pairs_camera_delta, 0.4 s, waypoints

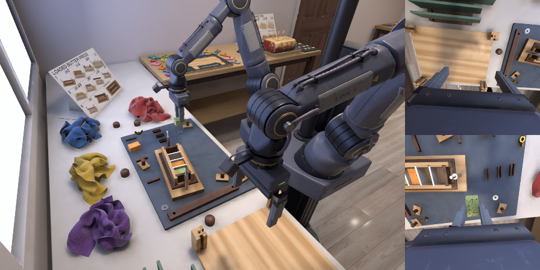R -97 -77 1007, 0 82 57, -44 -51 74, 29. L 114 145 526, -2 81 58, -48 -52 71, 110. Base. Camera 1486, 2 -81 -58

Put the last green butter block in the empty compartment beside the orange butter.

R: position x=-6 y=+48 z=-110 rotation rx=-1.2 ry=+2.1 rz=+1.0 grip=-3 | L: position x=+0 y=+0 z=+0 rotation rx=+0.0 ry=+0.0 rz=+0.0 | base forward=+0 left=+0 turn_left=+0.0
